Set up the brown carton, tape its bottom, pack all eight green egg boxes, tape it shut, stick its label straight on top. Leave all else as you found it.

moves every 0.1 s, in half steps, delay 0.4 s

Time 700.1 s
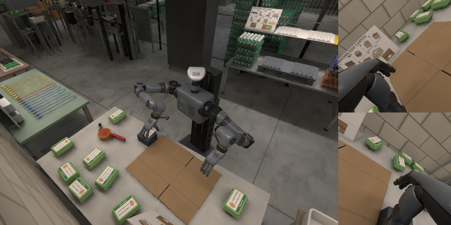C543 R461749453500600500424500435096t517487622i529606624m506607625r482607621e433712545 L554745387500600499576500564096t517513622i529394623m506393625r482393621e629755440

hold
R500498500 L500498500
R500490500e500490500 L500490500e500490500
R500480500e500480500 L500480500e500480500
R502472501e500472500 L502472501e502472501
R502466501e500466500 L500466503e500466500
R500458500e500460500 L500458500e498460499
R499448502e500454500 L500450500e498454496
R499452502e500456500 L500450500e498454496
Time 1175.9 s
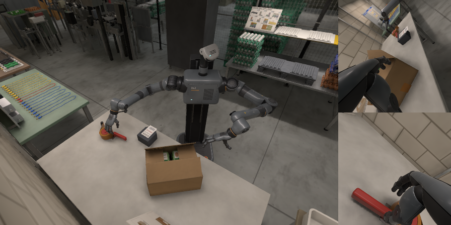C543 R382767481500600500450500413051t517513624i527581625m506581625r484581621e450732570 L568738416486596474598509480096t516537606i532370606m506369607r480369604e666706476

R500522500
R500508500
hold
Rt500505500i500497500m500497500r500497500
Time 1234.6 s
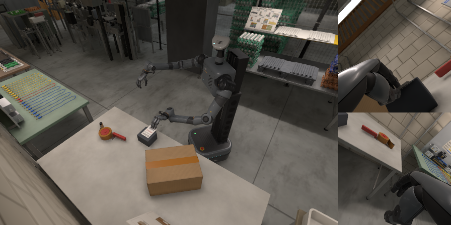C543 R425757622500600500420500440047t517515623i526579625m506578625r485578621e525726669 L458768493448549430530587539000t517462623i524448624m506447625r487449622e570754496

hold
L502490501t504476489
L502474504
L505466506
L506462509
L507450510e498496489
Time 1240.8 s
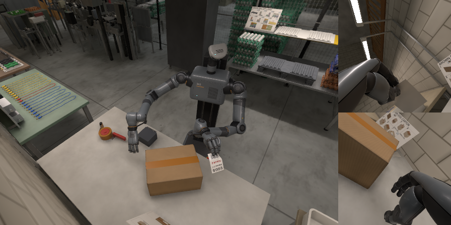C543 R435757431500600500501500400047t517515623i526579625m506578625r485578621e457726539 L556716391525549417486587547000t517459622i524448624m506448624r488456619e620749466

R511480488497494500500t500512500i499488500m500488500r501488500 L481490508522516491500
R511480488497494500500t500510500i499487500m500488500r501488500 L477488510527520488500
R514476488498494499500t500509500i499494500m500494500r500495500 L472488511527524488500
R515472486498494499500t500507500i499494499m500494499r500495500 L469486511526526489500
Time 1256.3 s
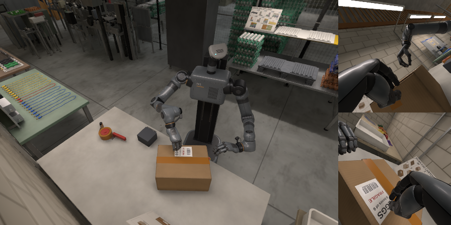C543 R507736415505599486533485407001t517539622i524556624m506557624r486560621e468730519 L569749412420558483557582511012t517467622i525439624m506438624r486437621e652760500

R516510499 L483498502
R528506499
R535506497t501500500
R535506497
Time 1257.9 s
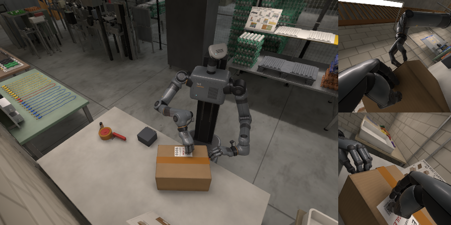C543 R526741414505599486533486407008t517534624i525559624m506559624r486560621e476735514 L562756411420558483557581512015t517469623i525437625m506437624r486437621e648762500

R442422534t499483500i502517500m500516500r499513500e464466515 L541454499t500509500i501491500m500491500r499491500
R438424536t500482500i502517500m500517500r499516501 L537432498t500514500i501486500m500486500r499491500
R439424534t500485500i501514500m500515500 L537424498t500517500i502483500m500483500r499488500
R447428530500500500500r499512500 L538422496t500516500i501485500m500485500r499485500
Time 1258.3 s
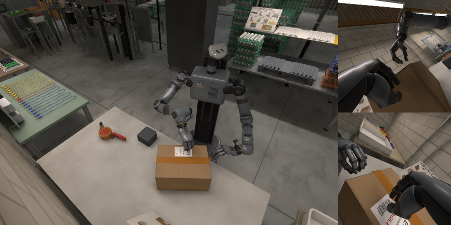C543 R523733415505599486533485407014t517531624i525562624m506562624r486562621e474731513 L569752411420558483557581512015t517469623i525437625m506437624r486437621e651761501

R468456519 L540422497
R488486506 L536430499t500505500r499492500
L521456499
hold
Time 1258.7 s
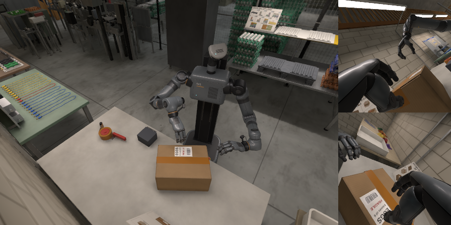C543 R510716422505599486533485407054t517512624i527582625m506582625r484580622e466724517 L577740411421558483557581512042t517482623i526423625m506423624r485427621e656758499

R500500500
hold
hold
hold
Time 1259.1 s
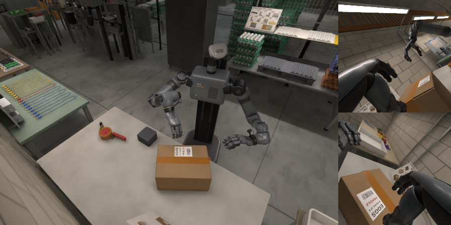C543 R506710425505599486533485407062t517507623i527586624m506586624r484587621e464722517 L584726411421559483557581512062t517493623i527414625m506414624r484414621e660754495

L501500498
hold
hold
hold
R506474512t500495500i500505500m500505500r500504500 L506474512t500504500i500495500m500495500r500495500
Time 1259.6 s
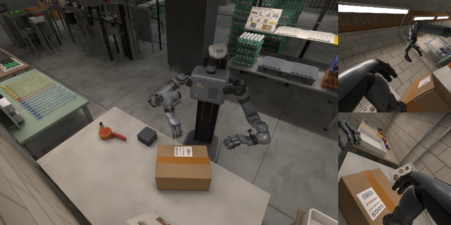C543 R506710425505599486533485407062t517507623i527586624m506586624r484587621e464722517 L584726411421558483557581512062t517493623i527414625m506414624r484414621e660754495

R510448523t500490500i501510500m500510500r499510500 L510448523t500510500i501490500m500490500r499490500
R513436530t500486500i501513500m500515500r499512500 L513436530t500513500i501485500m500485500r499485500
R513438532t500485499i501512500m500516500r499516500 L513438530t500515499i501486499m500485500r499485500
R513438530t500489498 L511438528t500511498i501491499m500489500r499489499
R511444526i501505499 L511444526i500495499m500494500
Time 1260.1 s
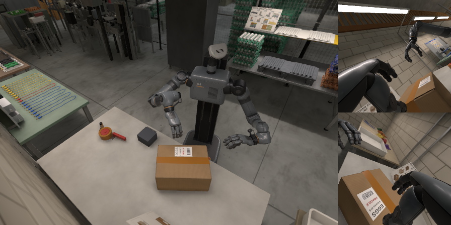C543 R506708425505599486533485407064t517506623i527587625m506587624r484587621e464721517 L585724411421558483557581512064t517493623i527413625m506413624r484413621e660754495

R506466515i500503499 L506464515t500503499
Lr500499500
R500498500
hold
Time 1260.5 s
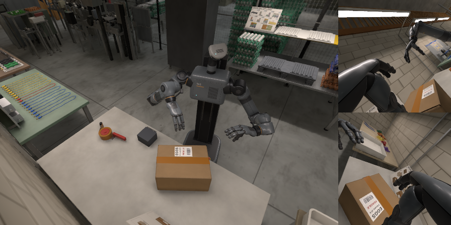C543 R509695432505599486533485407096t517490623i529603625m506605625r482605621e463715514 L587710418421559483557581512096t517510623i529396624m506396624r482395621e664751495

hold
L500500503
R500500500
hold
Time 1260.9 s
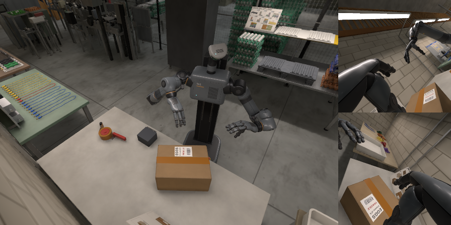C543 R510690434505599486533485407096t516487622i529606624m506607625r482607621e463712513 L588706419421559483557581512096t517513622i529394624m506393625r482393621e665750494

hold
hold
hold
hold
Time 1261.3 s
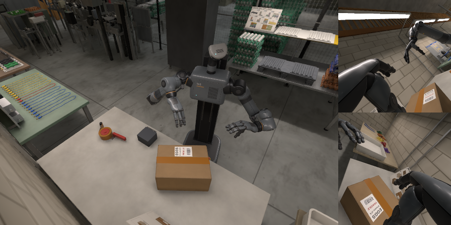C543 R510690434505599486533485407096t516487622i529606624m506607625r482607621e463712513 L588706420421558483557581512096t517513622i529394624m506393625r482393621e665751494

hold
hold
hold
hold
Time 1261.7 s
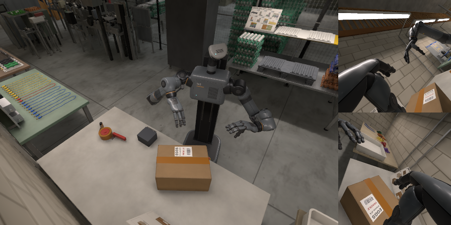C543 R510690434505599486533485407096t516487622i529606624m506607625r482607621e463712513 L588706420421558483557581512096t517513622i529394624m506393625r482393621e665751494

hold
hold
